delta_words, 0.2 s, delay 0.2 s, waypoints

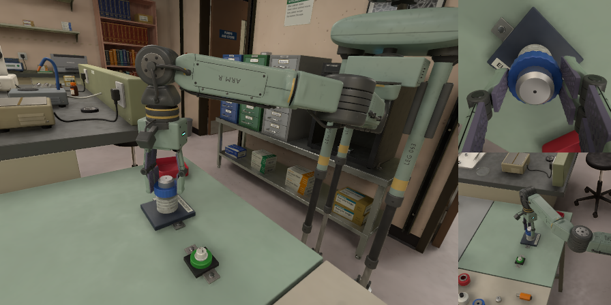R -125 256 443, 0 100 0, -99 0 17, 52. Camera 333, 2 36 93, 100 -6 0

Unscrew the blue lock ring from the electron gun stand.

R right 1 up 2 away 1 ccw 57 close 9
